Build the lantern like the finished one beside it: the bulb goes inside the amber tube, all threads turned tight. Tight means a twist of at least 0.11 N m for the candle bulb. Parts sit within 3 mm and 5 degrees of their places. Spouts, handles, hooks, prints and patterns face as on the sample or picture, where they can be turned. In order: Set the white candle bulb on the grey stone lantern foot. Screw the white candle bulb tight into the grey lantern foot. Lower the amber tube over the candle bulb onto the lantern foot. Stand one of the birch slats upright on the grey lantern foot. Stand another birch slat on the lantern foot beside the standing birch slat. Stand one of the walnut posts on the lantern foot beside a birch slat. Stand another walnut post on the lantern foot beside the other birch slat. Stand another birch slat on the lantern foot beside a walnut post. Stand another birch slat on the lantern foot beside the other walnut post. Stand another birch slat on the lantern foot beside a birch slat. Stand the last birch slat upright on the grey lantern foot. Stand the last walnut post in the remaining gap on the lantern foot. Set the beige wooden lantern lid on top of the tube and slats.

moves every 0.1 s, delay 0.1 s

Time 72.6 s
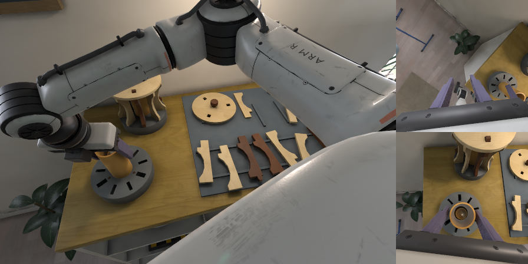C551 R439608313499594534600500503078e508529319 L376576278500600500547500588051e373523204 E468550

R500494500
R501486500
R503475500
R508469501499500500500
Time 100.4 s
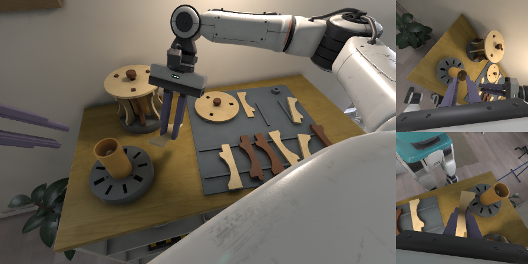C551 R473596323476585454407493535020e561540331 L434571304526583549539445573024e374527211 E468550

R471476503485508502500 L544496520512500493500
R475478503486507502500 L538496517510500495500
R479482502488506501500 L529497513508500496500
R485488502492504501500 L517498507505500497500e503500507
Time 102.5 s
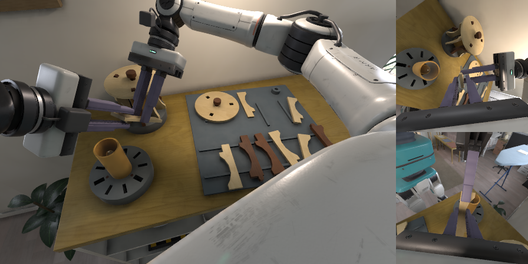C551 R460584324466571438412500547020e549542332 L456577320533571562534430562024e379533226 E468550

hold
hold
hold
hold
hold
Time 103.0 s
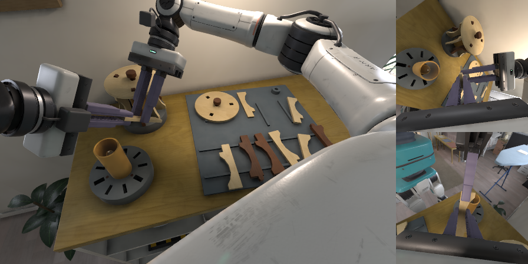C551 R460584324466571438412500547020e549542332 L456577320533571562534430562007e379533226 E468550

R500500500500500499516
hold
hold
R500500500500500500500
hold
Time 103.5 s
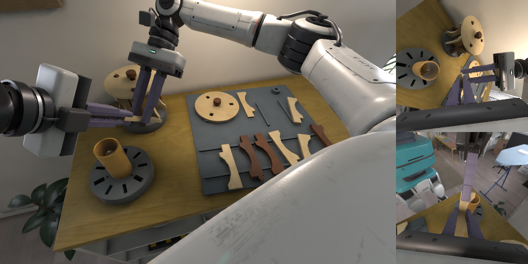C551 R460584324467571438412500547036e549542332 L456577320533571562534430562007e379533226 E468550

hold
R501500500
R503497503
R505494506
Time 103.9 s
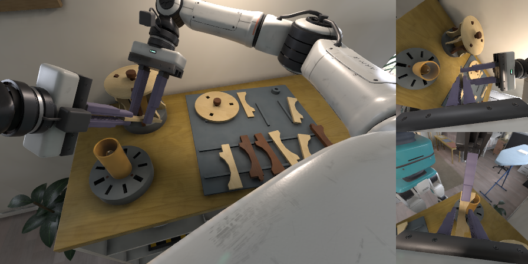C551 R460583325467571438412500547036e549541332 L456577320533571562534430562007e379533226 E468550

R511496507503498500500e508491500 L498500500499500501500
R519501505506496500500e515493500 L495501501498501502500
R527510500510495500500e527497499 L490503503495502505500
R532520495513493500500 L485505504492503508500
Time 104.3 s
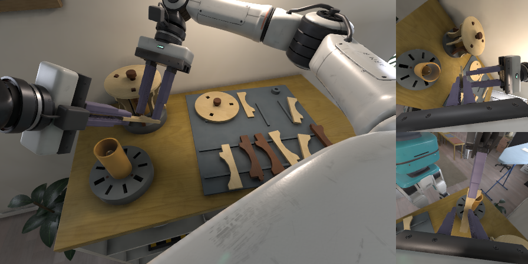C551 R468584326469576443410496543036e556539332 L454578320531575559538434565007e380531227 E468550

R536525492514491500500 L480505505489504510500
R538526491514491499500 L477505506488505511500
R538527491515490498500 L476506506487505511500
R538527492515490498500 L475506506487505511500
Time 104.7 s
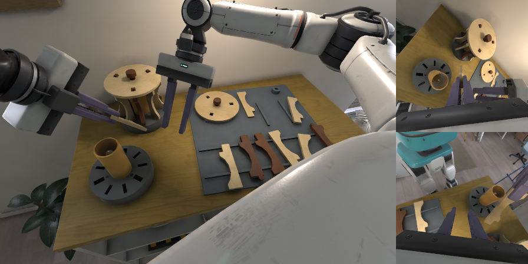C551 R484596323477588458405489528036e571540329 L444580323522588542552453572007e385527234 E468550

R539527492514490497500 L474505506487506510500
R539526491514489497500 L475505506486506510500
R539525491514488496500e527498488 L475505506486506510500e524489524
R539526492513489496500 L476505505487506510500
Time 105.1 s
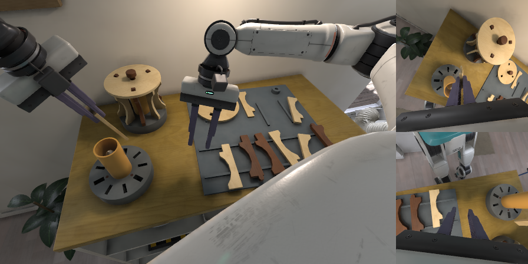C551 R502608319487596476401489509036e585540323 L433582325511597519564478574007e394523244 E468550

R539525492513489495500 L480506502488505509500
R538525491512489495500 L486509499489505507500
R534522493511490495500 L494510494492504505500
R528518494509492495500 L501512490495502504500
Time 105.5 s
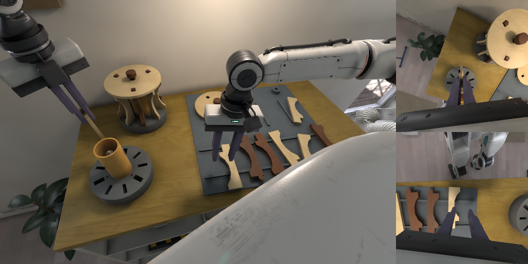C551 R518619315496600493400496492036e595541317 L427586324502600502571497570007e402523251 E468550

R519512496506494496500 L503510492497501502500
R512507497504496498500 L504506495
R506503499 L503502498500500500500
L501500499
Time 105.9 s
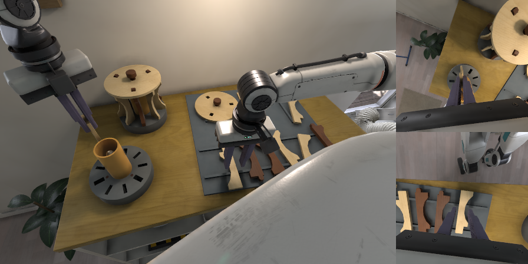C551 R524622314500600500401500485036e598542315 L428589322500600500572500570007e402524252 E468550

hold
hold
hold
R500501500 L500501500
R500504500 L499503500
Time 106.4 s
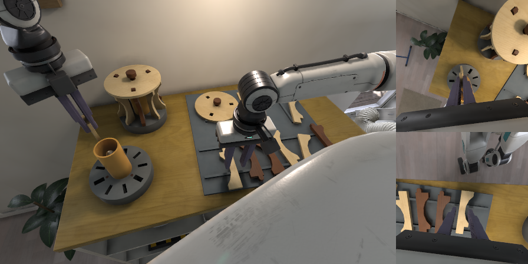C551 R524622314500600500401500485036e598542315 L428589322500600500572500570007e402524252 E468550

R500506500 L499505500
R500505500 L500505500
R500505500 L500505500
R500505500 L500505500
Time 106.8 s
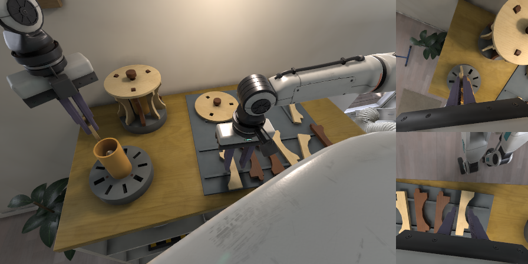C551 R524625314500600500401500485036e598543315 L428591322500600500572500570007e402525252 E468550

R500505500 L500505500
R499505500 L500505500
R500505500 L500506500
R500505500 L499506500
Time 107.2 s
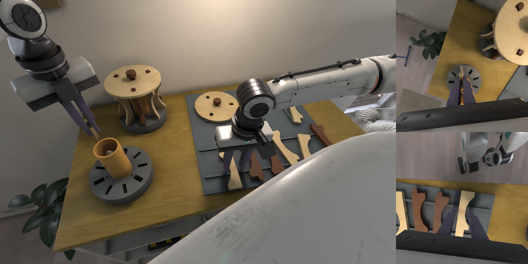C551 R524627314500600500401500485036e598543315 L428593322500600500572500570007e402526252 E468550

R500505500 L499506500
R500505500 L500506500
R500504500 L500506500
R500502500 L500505500
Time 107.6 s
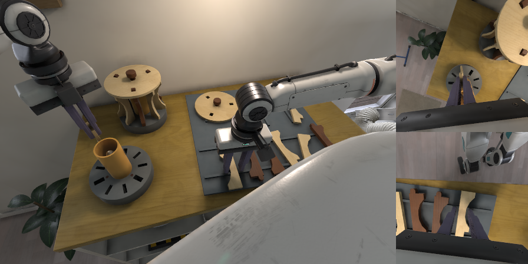C551 R524629314500600500401500485036e597544315 L428596322500600500572500570007e401527252 E468550

L500505500
L499505500
L499506500
L499506500
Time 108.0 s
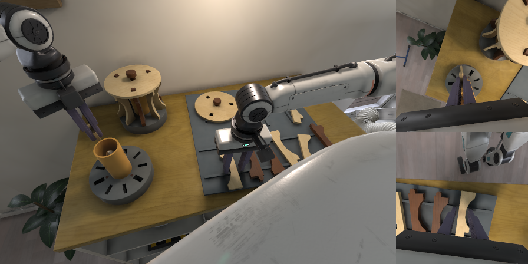C551 R524629314500600500401500485036e597544315 L428597322500600500572500570007e401529252 E468550

L500507500
L500509501
L500510500e500500500
hold
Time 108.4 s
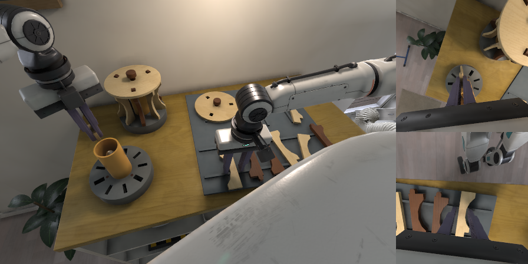C551 R524629314500600500401500485036e597544316 L428598322500600500572500570007e401528252 E468550

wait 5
R499500501
hold
hold
L499506500
R499501501500500499463 L499502500500500501516
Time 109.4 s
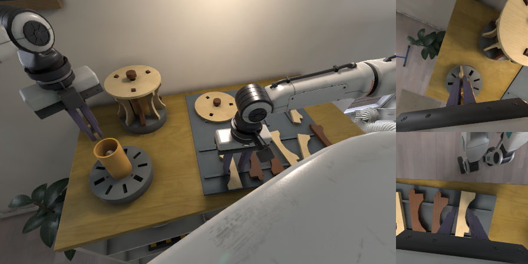C551 R524629314500600500401500485036e597544316 L428598322500600500572500570007e401528252 E468550

L500501500
R500500501500500500500
hold
R500500500 L500500500501500500500
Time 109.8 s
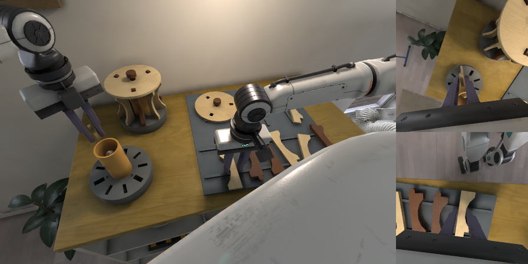C551 R524629314500600500401500485021e597544316 L428598322499600500572501570023e402528252 E468550

hold
R500499500 L499498501
R500494500 L500494501
R499488500 L501488500
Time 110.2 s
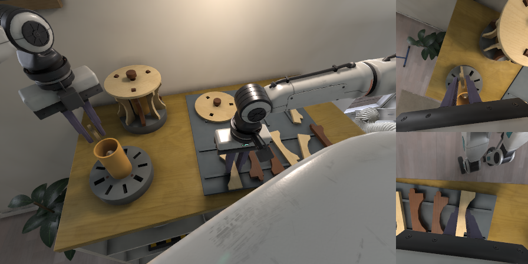C551 R524628314500600500401500485020e597544316 L428597322499600501572500570023e401527251 E468550

R497481501499501501500 L502479500
R494475502497502501500 L505473500502499499500
R487476505494505502500 L511476500506497497500
R479480508492508504500 L518483500509496494500
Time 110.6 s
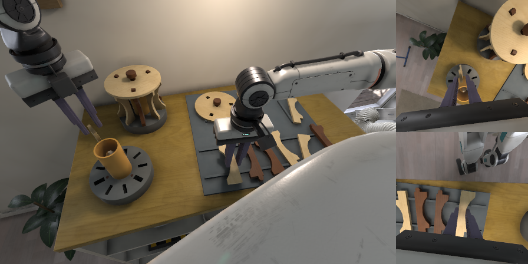C551 R521619315498600495401497489020e596542316 L430587322501600505570495571023e400523250 E468550

R473480510489510505500 L524487500511495492500e484494484
R469479511487511505500e483495512 L529487500513494491500
R468477512486511505500 L531487500514493490500
R467476512486512504500 L531487500515493490500
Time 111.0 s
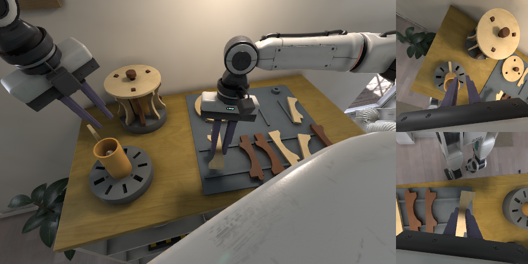C551 R508609320489597477401490507020e589540321 L443580322513596525561472574023e393521242 E468550

R467476512486512504500 L531487500515494489500
R468477512486511504500 L531487500514494488500
R468477512485511503500 L531486500513494488500
R468476512484511502500 L531487499513495488500
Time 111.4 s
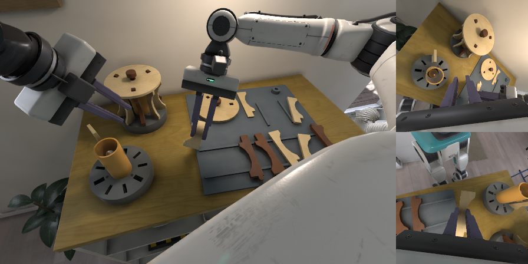C551 R493598326478588459404489527020e578540327 L456574322524585547547447570023e387523237 E468550

R468476513484510501500 L527488499512496489500
R469477513485510501500e468498509 L523489499510496491500
R472479511486509501500e471496507 L517492499507497493500
R476481510488508500500e474499505 L510495499504499495500e499500498
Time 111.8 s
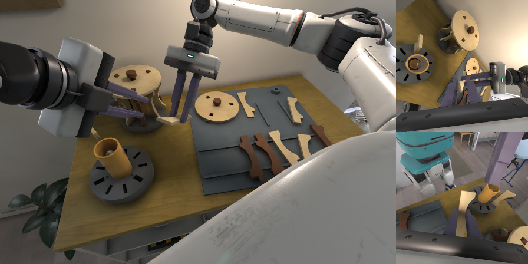C551 R480588331470576442409496542020e564539330 L467570321532572561535431563023e385526235 E468550

R483487507492505500500 L504498500e498500498
R490492504495503500500
R495497502
hold
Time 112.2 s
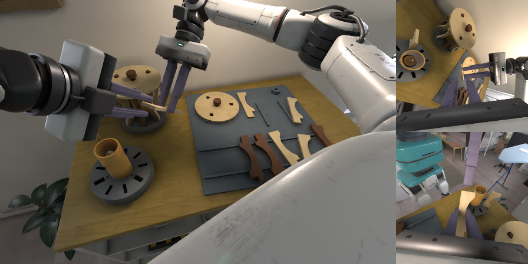C551 R474584333467571437412500547020e558540331 L468569321533571562533429562023e385526234 E468550

R500500500
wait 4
R501500500
hold
hold
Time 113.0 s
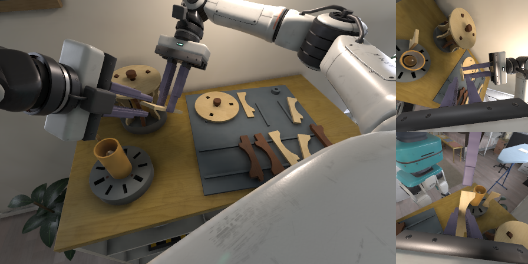C551 R475584333467571438412500547020e558540331 L468569321533571562533429562023e385526234 E468550

hold
L501501502
L501504504501500500500
L503508508
L505511510
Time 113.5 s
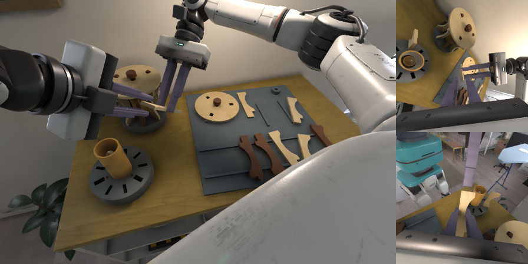C551 R475584333467571438412500547020e558540331 L468571323533570563533429562023e386527236 E468550

L506512511
L505512511
L504509508
L502505505
